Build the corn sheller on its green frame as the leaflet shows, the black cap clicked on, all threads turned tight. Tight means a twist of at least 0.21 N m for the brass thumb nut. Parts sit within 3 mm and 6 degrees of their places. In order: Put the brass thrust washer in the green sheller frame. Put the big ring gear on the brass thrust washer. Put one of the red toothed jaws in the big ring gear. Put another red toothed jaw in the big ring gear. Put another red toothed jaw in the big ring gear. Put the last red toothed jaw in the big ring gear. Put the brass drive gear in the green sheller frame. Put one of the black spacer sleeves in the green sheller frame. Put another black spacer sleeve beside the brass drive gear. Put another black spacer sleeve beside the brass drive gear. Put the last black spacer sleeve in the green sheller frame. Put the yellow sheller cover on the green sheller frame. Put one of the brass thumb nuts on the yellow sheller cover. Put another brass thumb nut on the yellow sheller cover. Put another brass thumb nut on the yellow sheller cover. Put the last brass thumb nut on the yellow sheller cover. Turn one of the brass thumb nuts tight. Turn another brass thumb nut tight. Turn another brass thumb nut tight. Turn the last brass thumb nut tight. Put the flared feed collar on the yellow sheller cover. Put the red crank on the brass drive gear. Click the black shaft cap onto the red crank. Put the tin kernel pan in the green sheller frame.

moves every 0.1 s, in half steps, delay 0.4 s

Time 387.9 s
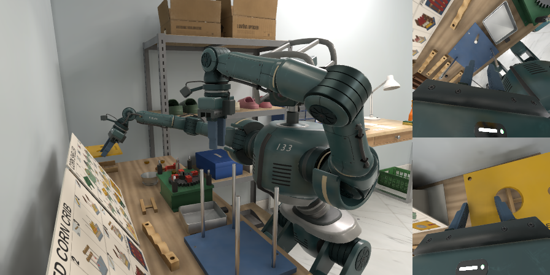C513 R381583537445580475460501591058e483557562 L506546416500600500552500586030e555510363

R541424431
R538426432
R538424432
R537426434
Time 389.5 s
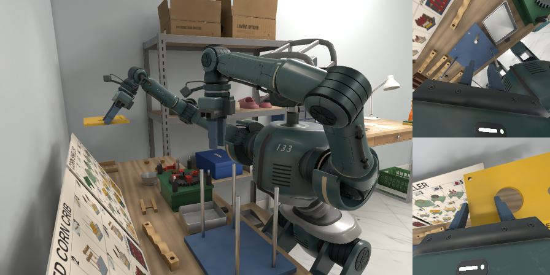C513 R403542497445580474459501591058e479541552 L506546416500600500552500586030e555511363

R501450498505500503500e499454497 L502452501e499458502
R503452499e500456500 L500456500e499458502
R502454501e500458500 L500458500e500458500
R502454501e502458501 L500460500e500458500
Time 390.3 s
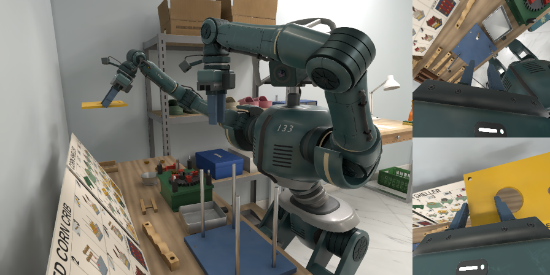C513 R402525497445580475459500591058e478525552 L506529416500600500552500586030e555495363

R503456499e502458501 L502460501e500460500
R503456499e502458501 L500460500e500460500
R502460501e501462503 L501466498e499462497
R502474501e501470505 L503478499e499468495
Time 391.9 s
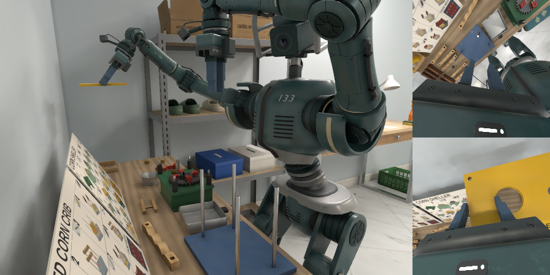C513 R403507499445580476460499592058e480505554 L505511416500600500553500585030e555475363

B476487440
R501496498503500502500 B481489451
B486492465
R500496496 B493496483
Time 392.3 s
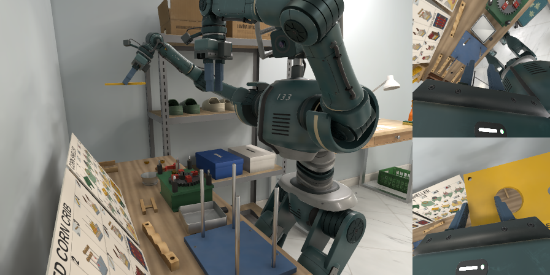C513 R417507534441580485475500597058e501505576 L505511437500600500565500576030e545475376

hold
hold
R499496497503500502500
R503496502503500502500
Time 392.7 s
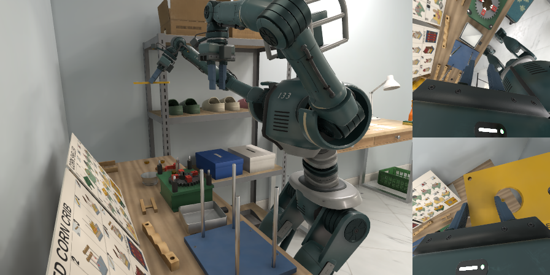C513 R436507567439579494490500599058e525505595 L508511457500600499576501565030e538475390

hold
hold
R501494498
hold
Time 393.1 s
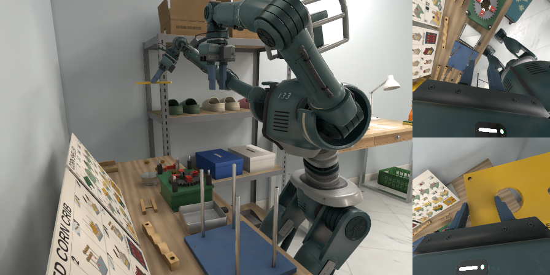C513 R436507567439579494490500600058e526505596 L508511457500600500576500565030e538475391

hold
R514512476504498500500
R526530448504494500500
R535544430504492500500
R542550422503492499500
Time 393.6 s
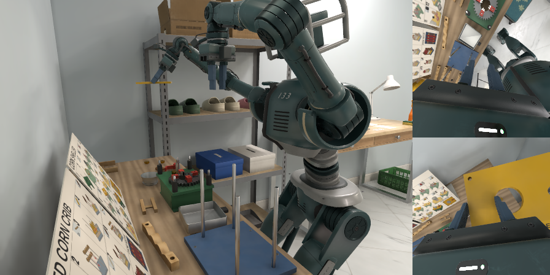C513 R436507567439579494490500600058e527505596 L508511457500600500576500564030e538475391

R544554419503492499500
R543554416504490500500
R542552418503490502500
R541552420503492502500e495498497
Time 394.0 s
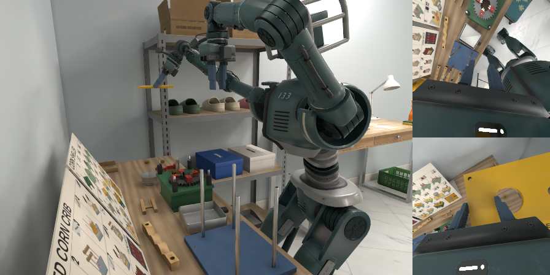C513 R441513558440579493487499599058e528508597 L508511457500600500576500564030e538475391

R541552420504492500500
R542552418504490500500
R542552418504490500500
R542554418502490501500
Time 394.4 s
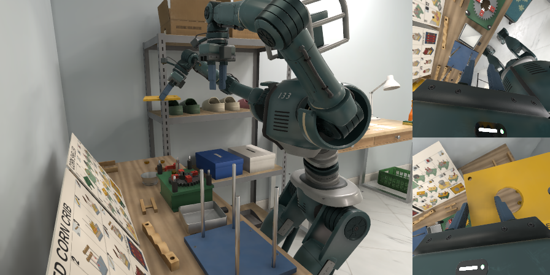C513 R450526540440580489481500598058e528511598 L508511457500600500576500564030e538475391

R543554416503490502500e464490471
R543552416503492502500e457486463
R541550420503492502500e451490457
R541552420503490502500e447492448
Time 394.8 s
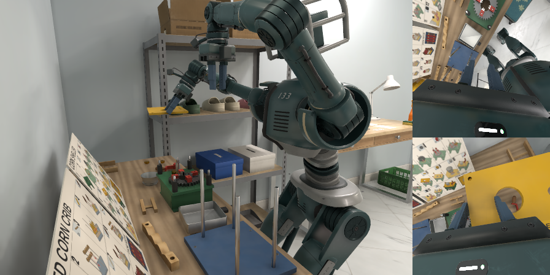C513 R459538522441580485475499597058e524510595 L508511457500600500576500564030e538475391

R544554419504490500500e443492438
R544554419504492500500e442496429
R542552418503492502500e442500421
R541554420502492504500e445506416
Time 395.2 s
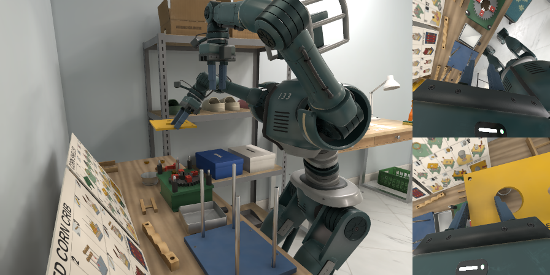C513 R468550503442579481469500595058e514509587 L508511457500600500576500564030e538475391

R535554433502492504500e455514422
R528552449503494502500e466520436
R514540473e479518462
R504526493e490510482
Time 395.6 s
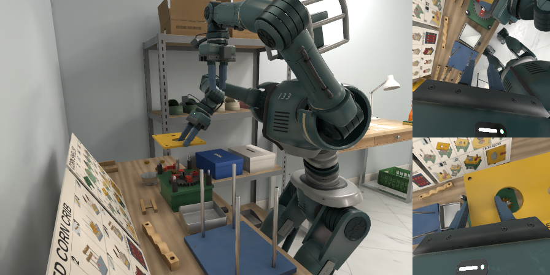C513 R476562487444580478463500593058e502509571 L508511457500600500576500565030e538475391

R501510503e496500495
R501500503e498496499
Re498496499
hold
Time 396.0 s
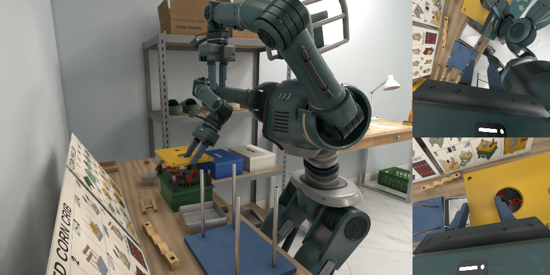C513 R483575473444579475458500591058e494514558 L508511457500600500576500564030e538475391

hold
hold
R499500502504500505500
R497504501
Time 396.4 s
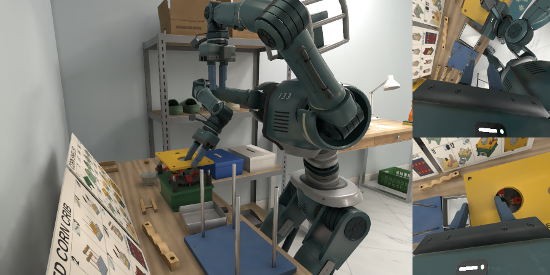C513 R483577473444579475459500591058e494515557 L508511457500600500576500564030e538475391

R500510500
R500514500
R502516501
R502518501e495506492
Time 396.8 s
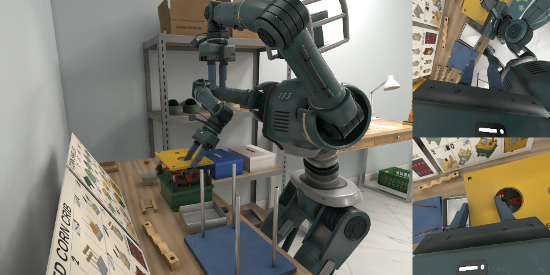C513 R483577473444579475459499591058e494515557 L508511457500600500576500564030e538475391

R502518501e495506492
R502518501e495506492
R502510501e497504493
Re499498495
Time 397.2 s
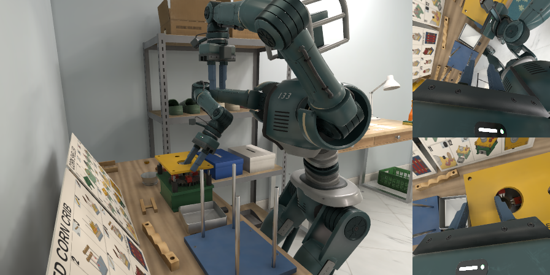C513 R483581473444579475459499591058e493517557 L508511457500600500576500564030e538475391

hold
hold
hold
R499504502
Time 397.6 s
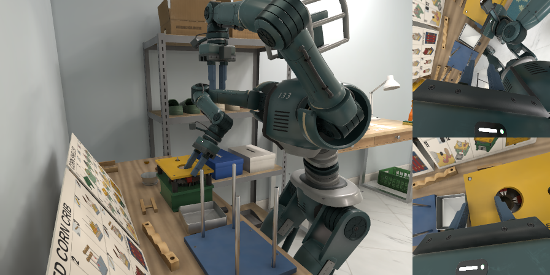C513 R483585473444579475459499591058e493520556 L508511457500600500576500565030e538475391

R499512502
R502514501
R502516501
hold
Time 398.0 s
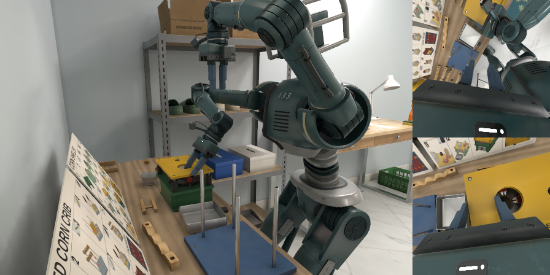C513 R483585473443579475459499591058e493519556 L508511457500600500576500564030e538475391

hold
hold
R502516501504500498500
hold
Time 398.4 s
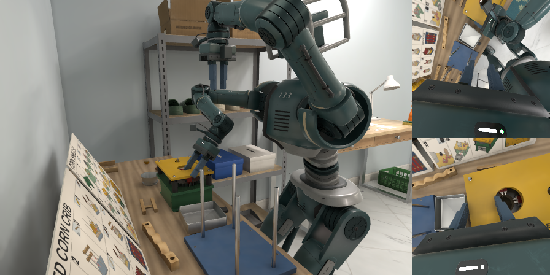C513 R482586473442578475459498591058e492521555 L508511457500600500576500564030e538475391

hold
R503510502504498498500
R504504505504496498500
R504502505
hold
R499498502502500501500
R498496499502504501500
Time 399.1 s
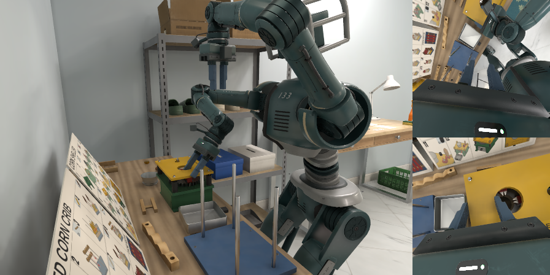C513 R482586473442577475459498591058e492521555 L508511457500600500576500564030e538475391

R497496498503506502500
R497496498503504502500
R497496498502504504500
Re499494495
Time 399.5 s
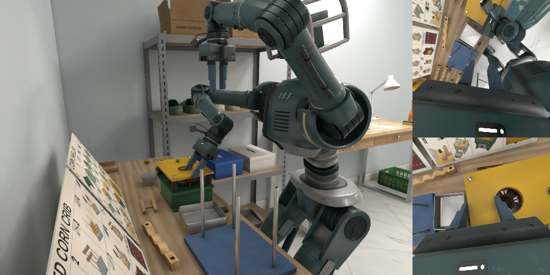C513 R483587473444579475458498591058e493521556 L508511457500600500576500564030e538475391

hold
hold
R499502502503502502500
R499508502503500502500e497502501
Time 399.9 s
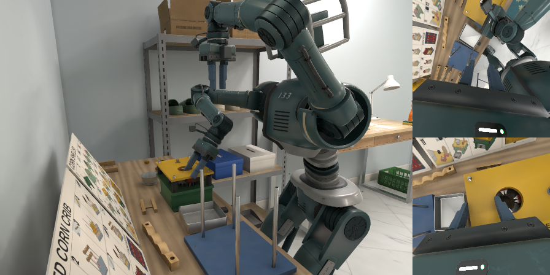C513 R483587473443579476459498591058e492521555 L508511457500600500576500564030e538475391

R501508503e497500501
Re498498499
R500500500502500501500e499496502
Re498498499
hold
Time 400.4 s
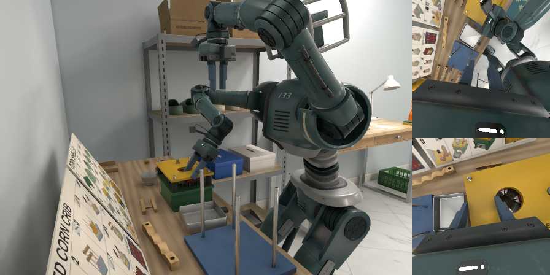C513 R483588473443579476459498591058e492522555 L508511457500600500576500565030e538475391

hold
R500502500498500499512
hold
hold
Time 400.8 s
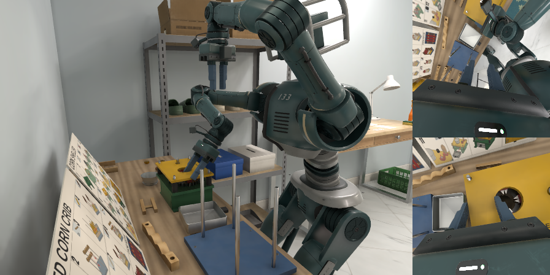C513 R483588473443579476459498591058e492522555 L508511457500600500576500564030e538475391

hold
R500496500
R500468504e505472508
R499440513501500498500e513452522
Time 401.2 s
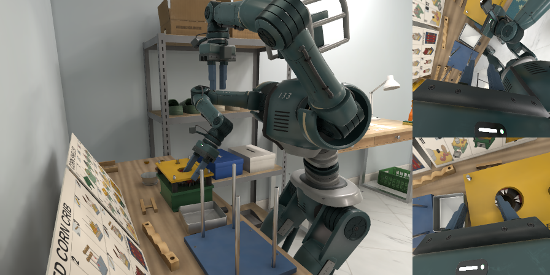C513 R482588473443579475459499591070e492522555 L508511457500600500576500564030e538475391

R494434541505500491500
R488444574509500482469
R487468597509500477500
R487490608509500477500
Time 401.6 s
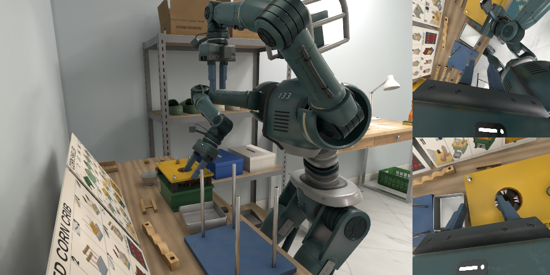C513 R482585474443579476459499591070e493520556 L508511457500600500576500564030e538475391

R484500609510502480500e568506594
R483502611510502480500e570508581
R485504612511500478500
R484508609511500478500
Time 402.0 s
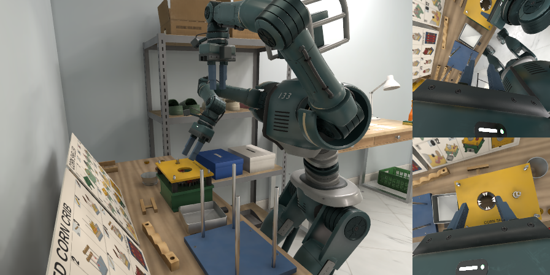C513 R480574488453586480459499591057e502512573 L508511457500600500576500564030e538475391

R486522606512500477500
R488540598513500475500
R491568581513502475500
R494588561512502477500e497514501
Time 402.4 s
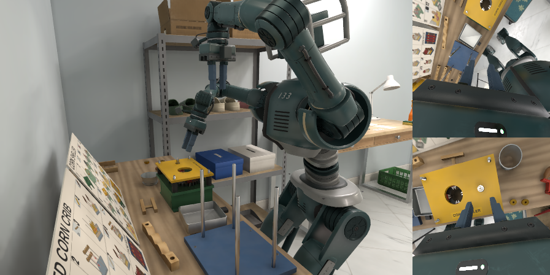C513 R477574513467593486459499591039e517515592 L508511457500600500576500564030e538475391

R496594542510500480500
R499586530510500483500
R500562519507500488500
R500536512503500495500
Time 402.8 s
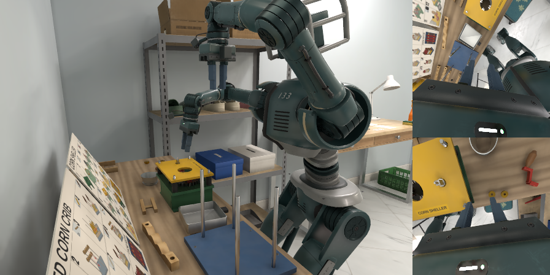C513 R475583534485599494460500592039e525521599 L508511457500600500576500564030e538475391

R500514504501500498500
hold
R500500500
hold
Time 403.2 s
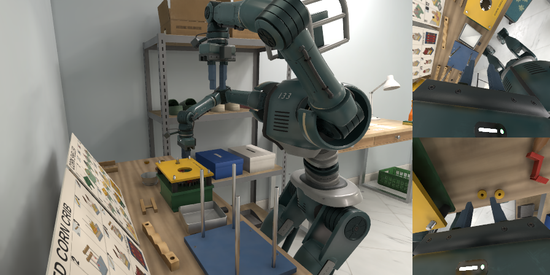C513 R475601541499600500460499592039e521524596 L508511457500600500576500564030e538475391

hold
R501518498
R500538496499502497500
R499546497
R500542500
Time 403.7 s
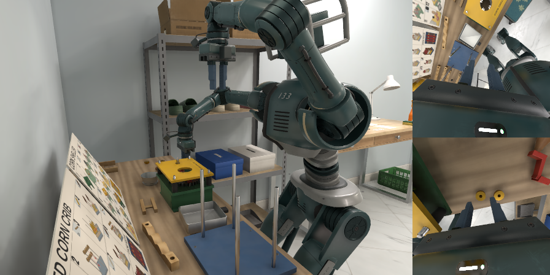C513 R474603542499600501460499592039e521524596 L508511457500600500576500564030e538475391

R500534500
R500524500
R500514500
hold
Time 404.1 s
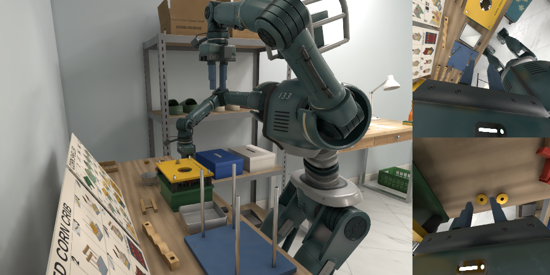C513 R475608541501600500460500592039e519526594 L508511457500600500576500564030e538475391

hold
R500500500500500500461
hold
hold
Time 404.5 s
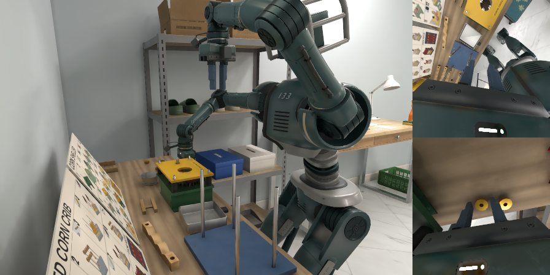C513 R475615541501600500460500592039e518528594 L508511457500600500576500564030e538475391

hold
hold
hold
hold
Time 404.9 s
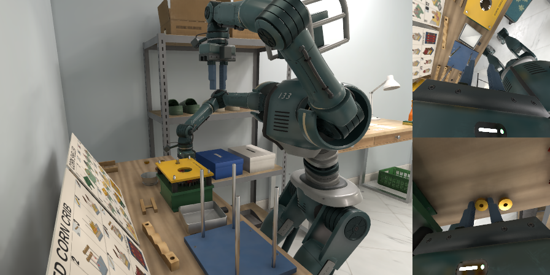C513 R475615541501600500460500592027e518528593 L508511457500600500576500564030e538475391

hold
R501466498
R500432496e514474511
R501408491e512464507
R504398486
R506392482
R508396479501498498500
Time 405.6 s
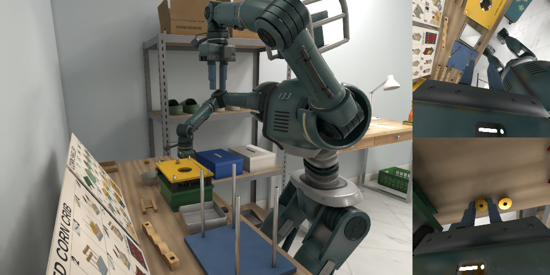C513 R475613541501600500460500592026e518528594 L508511457500600500576500564030e538475391

R513406463
R517424445500498500500
R518466434
R518506434e463482464
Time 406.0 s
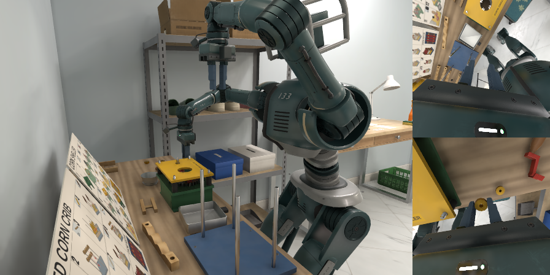C513 R475591538500600500460500592026e521520596 L508511457500600500576500564030e538475391

R512524456
R504524486
R502516501
hold
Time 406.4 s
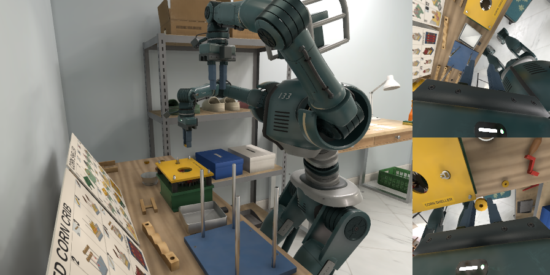C513 R478575529500600501459499591026e517515591 L508511457500600500576500564030e538475391

R500500500
hold
hold
R500504500
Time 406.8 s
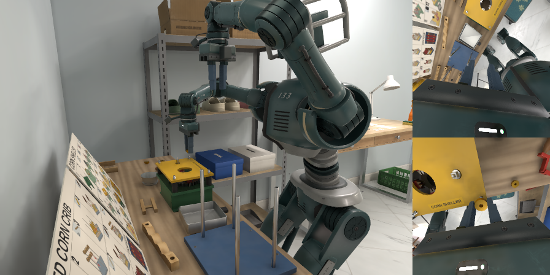C513 R480580522500600500459500591026e513514588 L508511457500600500576500564030e538475391

R501508498498500499500
R501512498
R500516500
R500516500
R500514500
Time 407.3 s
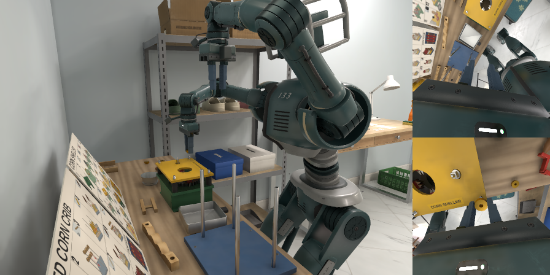C513 R480580522500600500459500591026e513515588 L508511457500600500576500564030e538475391

R500510500
hold
hold
hold
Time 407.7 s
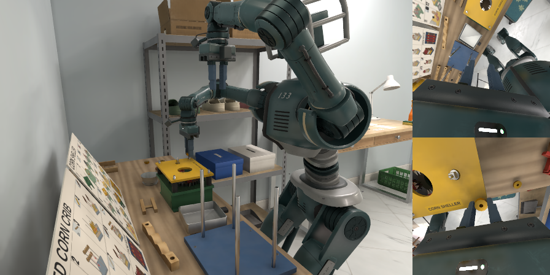C513 R480583522501600500459501591026e513516588 L508511457500600500576500564030e538475391

R500502500
R500504500500500500510
hold
hold
hold
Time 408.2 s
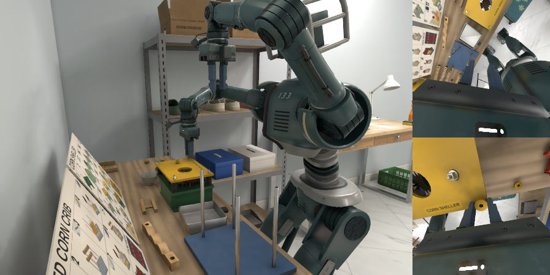C513 R480585522501600500459501591026e513516588 L508511457500600500576500564030e538475391

R500494500
R500468500
R498442503
R493452524
R489482547
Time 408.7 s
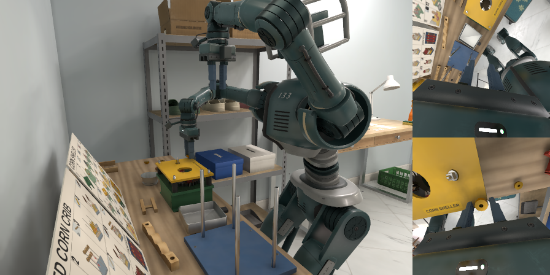C513 R480585522501600500459501591036e513517588 L508511457500600500576500564030e538475391

R483528564
R480564572
R479580574
R479580574e525524520
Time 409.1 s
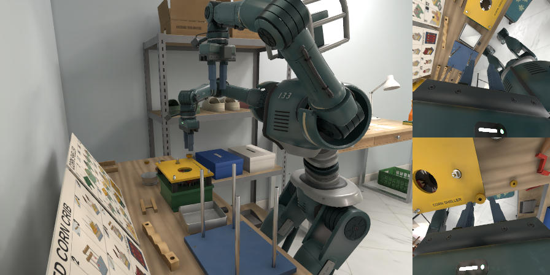C513 R480576524501600500459500591036e515514590 L508511457500600500576500564030e538475391

R481574570502502501500
R484564562502502501503
R488546544
R494528526
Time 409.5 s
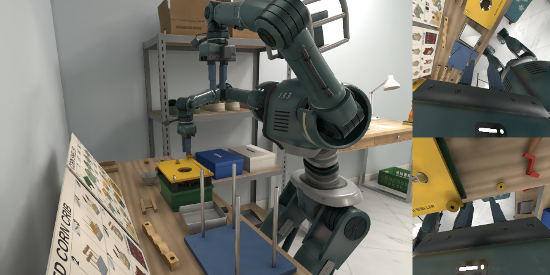C513 R476587539501600500459501591036e522521596 L508511457500600500576500564030e538475391

hold
R499502502
hold
hold
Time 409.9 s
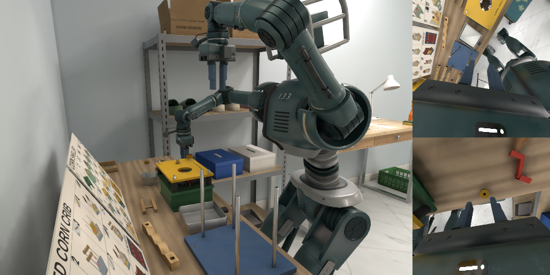C513 R472601552501600500460500592039e526525599 L508511457500600500576500564030e538475391

R500500500
hold
hold
R500520500
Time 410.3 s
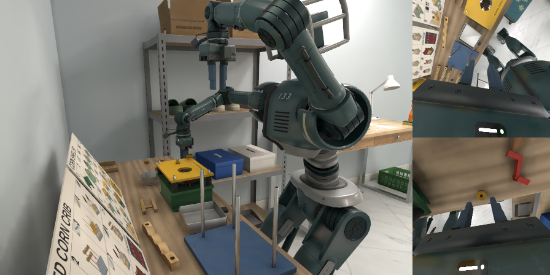C513 R472603553501600500460500592039e526525599 L508511457500600500576500564030e538475391

R500540500
R500546500
R500544500
R500536500
R501526498
R500512500499502502500
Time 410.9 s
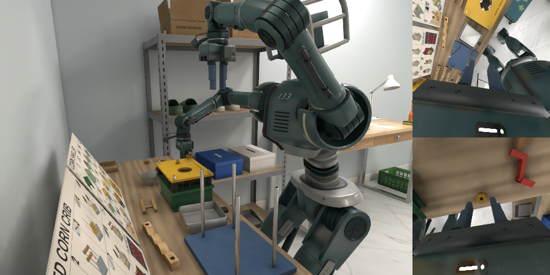C513 R472608553501600500460500592039e525526599 L508511457500600500576500564030e538475391

hold
R500500500
R500500500500500500460
hold
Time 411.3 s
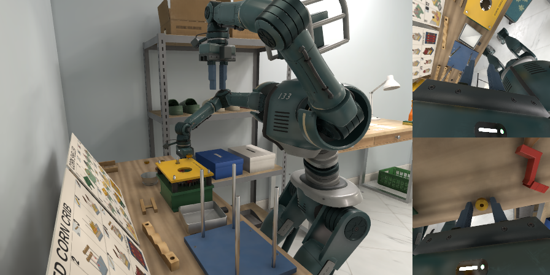C513 R472615553501600500460500592039e523528598 L508511457500600500576500564030e538475391

hold
hold
hold
hold
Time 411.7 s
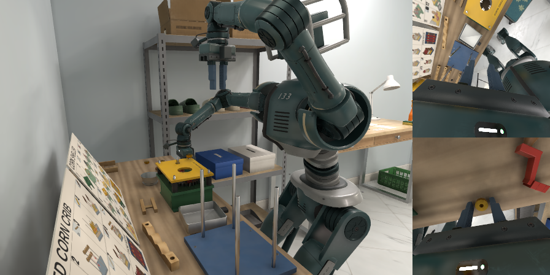C513 R472615553500600500461500592032e523528598 L508511457500600500576500564030e538475391

R499474497
R496446491
R484436467e486474489
R474440442500498500500
R466442428
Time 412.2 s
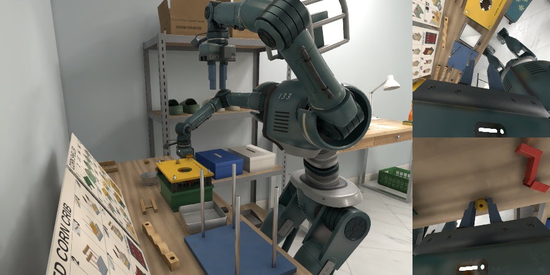C513 R472615553501600500461500592026e523528598 L508511457500600500576500564030e538475391

R465446426
R465446426
R465446426
R465446426
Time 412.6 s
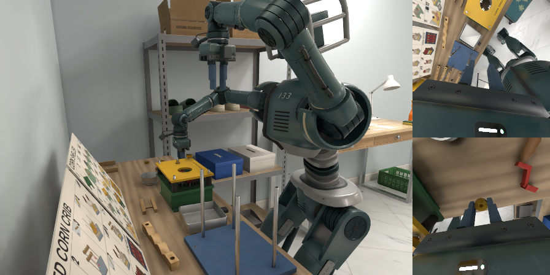C513 R468601544500600500460500592026e520524596 L508511457500600500576500564030e538475391

R466446428
R466446428500498500500
R466448428
R471468439e471482443
